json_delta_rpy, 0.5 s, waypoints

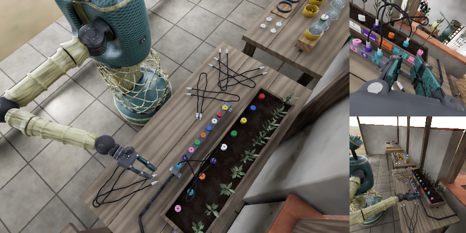R 707 -570 145, 94 11 -33, 17 -98 14, 26. Camera 931 -605 1100, -28 30 -91, 81 59 -5

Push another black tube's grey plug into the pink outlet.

{"arm": {"position": {"x": -40.3, "y": -61.0, "z": -7.5}, "rotation": {"roll": -9.4, "pitch": 27.8, "yaw": 11.3}}}
